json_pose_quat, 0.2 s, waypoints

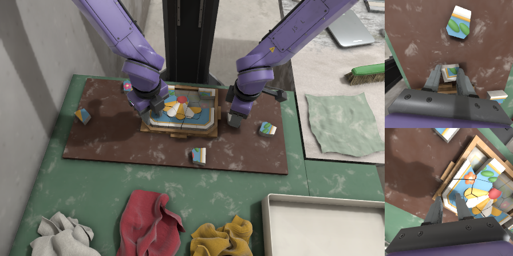R 477 -76 57, 0 0 -100, -71 71 0, 33. L 449 172 39, 0 0 -100, 96 -29 0, 39. Camera 859 32 704, -48 1 -88, -6 100 5
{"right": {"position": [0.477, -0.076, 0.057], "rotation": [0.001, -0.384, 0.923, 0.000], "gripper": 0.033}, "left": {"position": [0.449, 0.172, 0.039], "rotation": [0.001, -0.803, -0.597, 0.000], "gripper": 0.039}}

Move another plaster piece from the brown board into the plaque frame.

{"right": {"position": [0.477, -0.080, 0.067], "rotation": [0.000, -0.380, 0.925, 0.003]}, "left": {"position": [0.447, 0.168, 0.062], "rotation": [0.000, -0.800, -0.599, 0.002], "gripper": 0.030}}
